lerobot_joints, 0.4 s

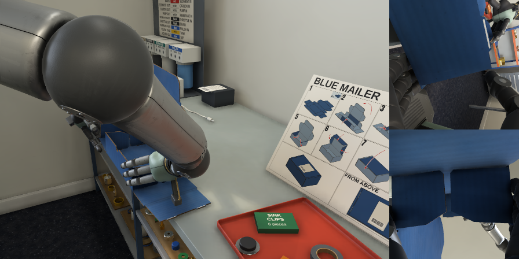R joints 77 49 -119 93 -9 32 -39, 503 -84 849, -1 86 -51, -100 -1 0, 126, tips 0 -88 137, 23 76 145, 0 79 144, -23 79 143. L joints 62 75 -113 113 0 24 -163, 411 169 858, 25 -87 -43, -34 -49 80, 84, tips 0 52 145, 23 -52 147, 0 -50 147, -23 -51 147. Torso joints 757. Base. Camera 253 -783 1265, 43 82 -39, 89 -46 0
{"right_j1.pos": 76.9, "right_j2.pos": 48.9, "right_j3.pos": -118.5, "right_j4.pos": 93.0, "right_j5.pos": -8.7, "right_j6.pos": 32.5, "right_j7.pos": -38.7, "right_grip.pos": 100, "right_thumb_x.pos": 0.0, "right_thumb_y.pos": -88.4, "right_thumb_z.pos": 137.3, "right_index_x.pos": 23.0, "right_index_y.pos": 75.9, "right_index_z.pos": 145.0, "right_middle_x.pos": 0.0, "right_middle_y.pos": 78.8, "right_middle_z.pos": 143.8, "right_ring_x.pos": -23.0, "right_ring_y.pos": 79.5, "right_ring_z.pos": 143.1, "left_j1.pos": 61.8, "left_j2.pos": 74.6, "left_j3.pos": -112.7, "left_j4.pos": 112.9, "left_j5.pos": 0.4, "left_j6.pos": 23.7, "left_j7.pos": -162.7, "left_grip.pos": 67, "left_thumb_x.pos": 0.0, "left_thumb_y.pos": 52.1, "left_thumb_z.pos": 144.8, "left_index_x.pos": 23.0, "left_index_y.pos": -51.7, "left_index_z.pos": 146.7, "left_middle_x.pos": 0.0, "left_middle_y.pos": -50.1, "left_middle_z.pos": 146.9, "left_ring_x.pos": -23.0, "left_ring_y.pos": -50.5, "left_ring_z.pos": 146.8, "t1.pos": 756.7, "forward.pos": 0.0, "left.pos": 0.0, "turn_left.pos": 0.0}

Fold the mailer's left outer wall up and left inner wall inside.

{"right_j1.pos": 76.8, "right_j2.pos": 48.8, "right_j3.pos": -118.6, "right_j4.pos": 92.9, "right_j5.pos": -8.7, "right_j6.pos": 32.5, "right_j7.pos": -38.7, "right_grip.pos": 100, "right_thumb_x.pos": 0.0, "right_thumb_y.pos": -75.1, "right_thumb_z.pos": 144.3, "right_index_x.pos": 23.0, "right_index_y.pos": 62.4, "right_index_z.pos": 148.7, "right_middle_x.pos": 0.0, "right_middle_y.pos": 67.5, "right_middle_z.pos": 147.5, "right_ring_x.pos": -23.0, "right_ring_y.pos": 72.5, "right_ring_z.pos": 146.1, "left_j1.pos": 67.6, "left_j2.pos": 73.6, "left_j3.pos": -109.0, "left_j4.pos": 123.7, "left_j5.pos": -8.3, "left_j6.pos": 2.6, "left_j7.pos": -157.9, "left_grip.pos": 62, "left_thumb_x.pos": 0.0, "left_thumb_y.pos": 47.1, "left_thumb_z.pos": 144.8, "left_index_x.pos": 23.0, "left_index_y.pos": -52.4, "left_index_z.pos": 146.5, "left_middle_x.pos": 0.0, "left_middle_y.pos": -46.1, "left_middle_z.pos": 146.9, "left_ring_x.pos": -23.0, "left_ring_y.pos": -46.5, "left_ring_z.pos": 146.8, "t1.pos": 756.6, "forward.pos": 0.0, "left.pos": 0.0, "turn_left.pos": 0.0}
